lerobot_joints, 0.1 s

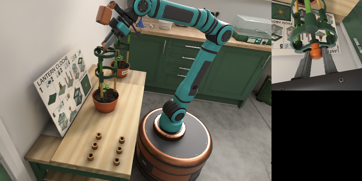R joints -32 -20 100 0 59 1, 503 276 380, 55 34 -76, -52 86 1, 25. Camera 282 994 675, 7 -81 -58, -98 -15 10
{"j1.pos": -32.0, "j2.pos": -19.7, "j3.pos": 100.1, "j4.pos": 0.0, "j5.pos": 59.2, "j6.pos": 1.2, "grip.pos": 23}

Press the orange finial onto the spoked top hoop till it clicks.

{"j1.pos": -31.9, "j2.pos": -19.7, "j3.pos": 100.6, "j4.pos": 0.1, "j5.pos": 58.7, "j6.pos": 1.1, "grip.pos": 0}
